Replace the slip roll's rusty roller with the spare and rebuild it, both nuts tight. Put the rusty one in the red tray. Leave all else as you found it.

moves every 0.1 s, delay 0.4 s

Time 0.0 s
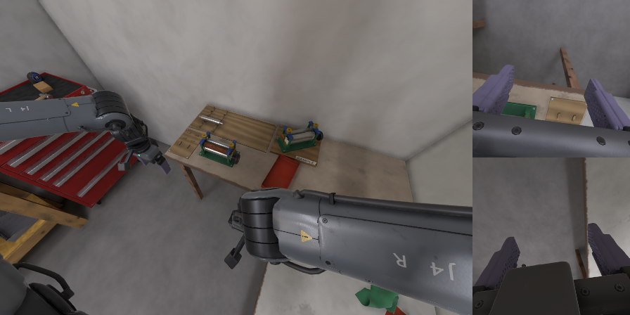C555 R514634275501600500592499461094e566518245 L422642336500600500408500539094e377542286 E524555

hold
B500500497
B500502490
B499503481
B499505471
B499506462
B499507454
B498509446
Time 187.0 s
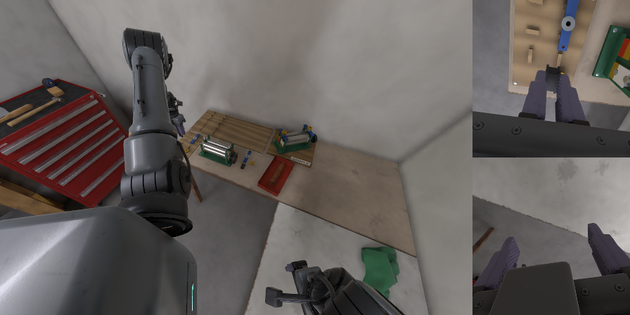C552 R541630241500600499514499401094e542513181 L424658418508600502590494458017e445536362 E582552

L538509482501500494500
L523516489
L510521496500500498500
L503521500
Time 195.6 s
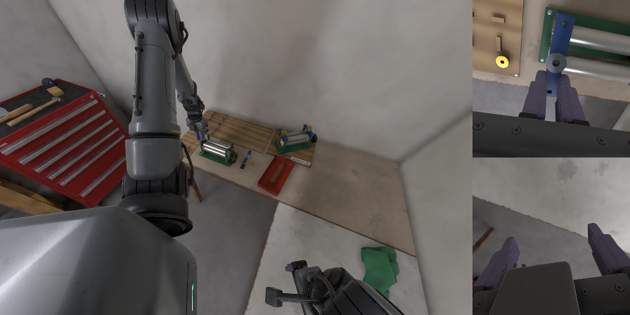C552 R541630241500600499514499401094e542513181 L454656403500600500591500458017e460523357 E582552

hold
L500502500
L500504500
L500505500
L500504500
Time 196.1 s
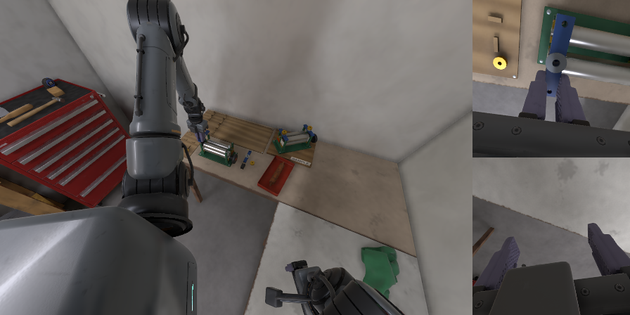C552 R541630241500600499514499401094e542513181 L454658403500600500591500458017e459524358 E582552

L500504500
L500505500
L500505501
L500505501
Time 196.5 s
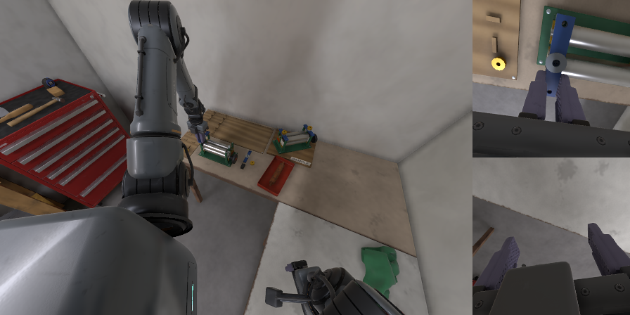C552 R541630241500600499514499401094e542513181 L454660403500600500591500458017e459526359 E582552

L500504500
L500504499
hold
L500501500
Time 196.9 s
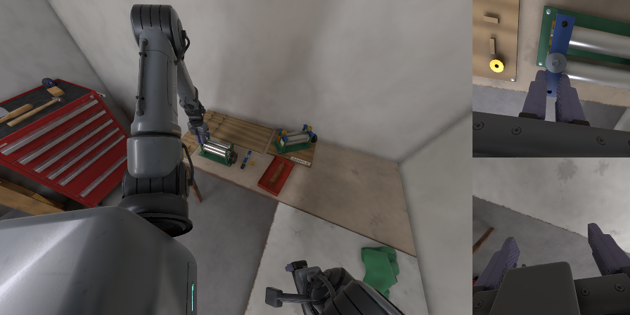C552 R541630241500600499514499401094e542513181 L454662403500600500591500458017e459527360 E582552

hold
hold
L500500500
hold
hold
hold
L500500500500500500514
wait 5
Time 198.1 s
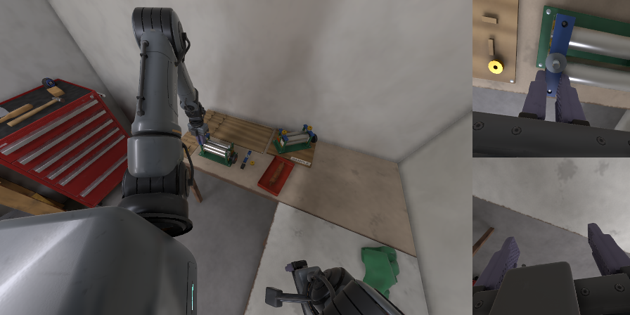C552 R541630241500600499514499401094e542513181 L454663403500600500591500458017e459528360 E582552

L500496500
L500488500
L504480498
L515475494
